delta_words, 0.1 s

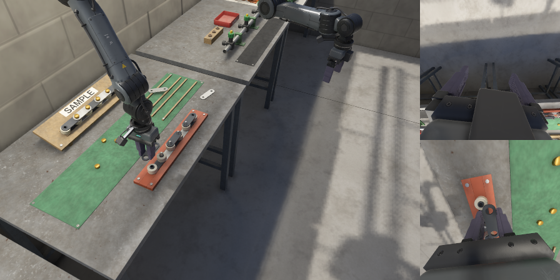R -208 786 714, 0 100 0, -91 0 42, 30. L 522 685 1080, 0 100 0, -65 0 -76, 94. Base. Camera 1726, 1 71 71, 100 -2 0

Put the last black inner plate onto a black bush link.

R right 17 down 9 near 12 tipaway 0 close 30 L right 0 B500500500
